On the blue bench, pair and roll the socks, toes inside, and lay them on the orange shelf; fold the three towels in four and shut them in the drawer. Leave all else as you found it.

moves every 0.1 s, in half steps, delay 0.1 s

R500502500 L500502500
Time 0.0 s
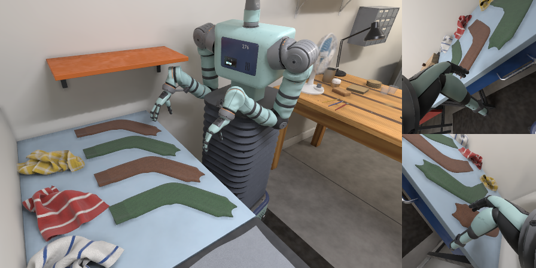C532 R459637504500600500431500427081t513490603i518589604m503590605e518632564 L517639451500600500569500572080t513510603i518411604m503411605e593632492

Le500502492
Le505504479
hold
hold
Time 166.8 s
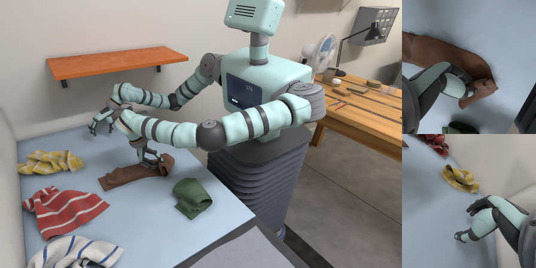C532 R397644474489599492418486444053t512507604i518572605m503572605e470634535 L466645427581557513557418508003t512468604i518452605m504452605e511592392

L496504499t501492498i500505499m500502499
L498500499t501500500i500499500m500498500
L500498497t500506500i500495500m500494500
L501496498t500505500i500496500m500496500
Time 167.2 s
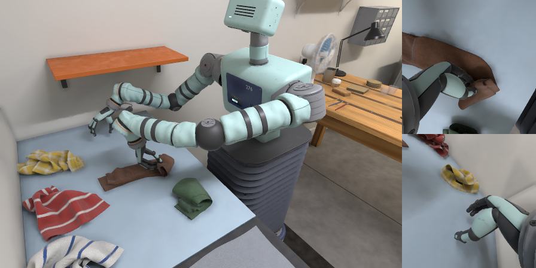C532 R397644474489599492418486444053t512507604i518572605m503572605e470634535 L465646426581557513556418508005t513469604i518451605m504451605e510592393

L500498500t500511500i500491500m500492500
L498498499t500508500i500493500
L491496499t500505500i500495500
L484496498
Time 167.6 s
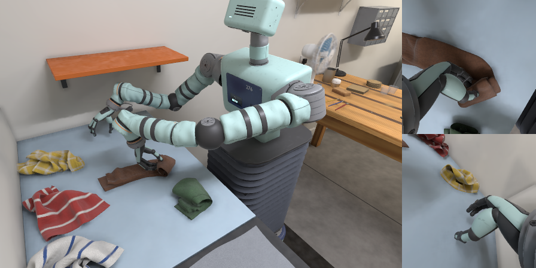C532 R397644474489599492418486444053t512507604i518572605m503572605e470634535 L463645426581557513556418508024t512479604i518442605m504443605e509591395

L482496497
L482494497
L483494496
L483494496499502504500
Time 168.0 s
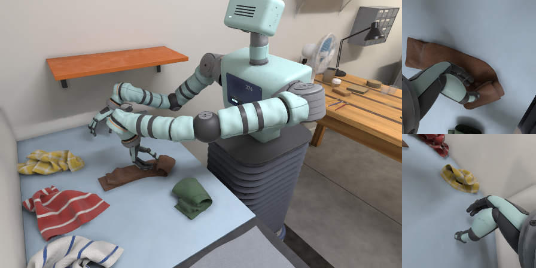C532 R397644474489599492418486444053t512507604i518572605m503572605e470634535 L459643426581557513556418508024t512479604i518442605m504442605e507589403

L490482497497504515500
L498472499496508527500e510478421
L504468498497510532500e516472416
L507470500498508530500t500502500i500498500m500498500
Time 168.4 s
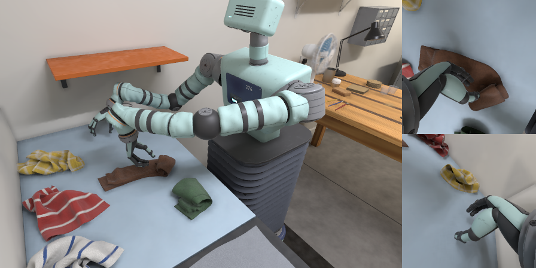C532 R397644474489599492418486444053t512507604i518572605m503572605e470634535 L457639425573568508568427507024t512479604i518442605m504442605e509585392

L513478502498506530500
L522488503498502530500t500504500i500496500m500496500
L526492501501502530500
L528492502501504530500t500504500i500497500m500496500
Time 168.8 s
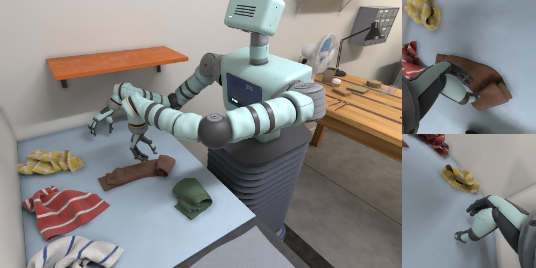C532 R397644474489599492418486444053t512507604i518572605m503572605e470634535 L459635426554584504584445506030t512482604i518439605m503439605e515583378

L527492504499502529500i500497500
L527492504499502529500t500504500i500497500m500497500
L527492504499504529500i500497500m500497500
L527494504499504529500t500503500i500497500m500497500
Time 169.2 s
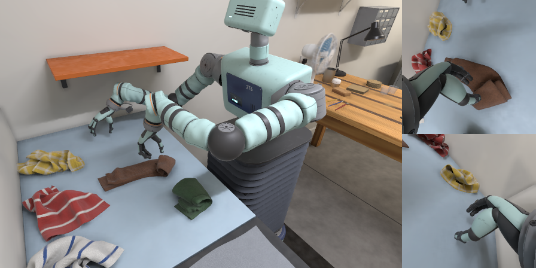C532 R397644474489599492418486444053t512507604i518572605m503572605e470634535 L464633426533594502594467504037t512486604i518436605m503436605e521584368

L528494502498502530500t500504500i500496500m500496500
L528494502498502530500
L527494504499504529500t501504500i500496500m500496500
L524496505500504527500
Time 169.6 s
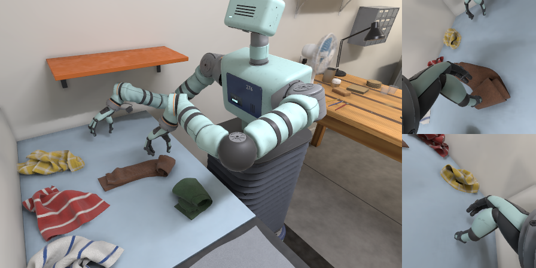C532 R397644474489599492418486444053t512507604i518572605m503572605e470634535 L469632427510599500599490502045t512489604i518432605m503432605e527586362

L516498502501502516500
hold
hold
L500504500499500502500i500501500m500501500
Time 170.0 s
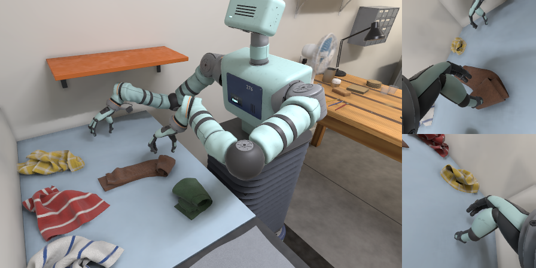C532 R397644474489599492418486444053t512507604i518572605m503572605e470634535 L471631427500600501600500500049t513491604i518429605m503429605e529588360

L506512499500504510500
L513520499500508517500
L514524498501510520500
L513526499502512521500t500499500
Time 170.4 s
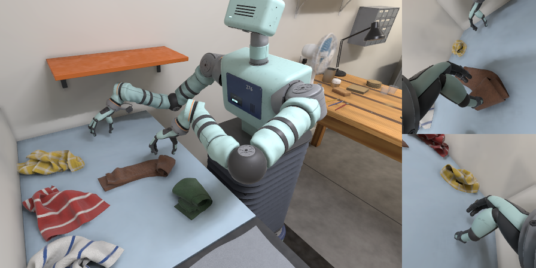C532 R397644474489599492418486444053t512507604i518572605m503572605e470634535 L472634427491600501600509496049t513492604i518430605m503430605e533594358

L513526499502512521500
L514526498502510521500
L514526500502510521500
L513526499502510518500
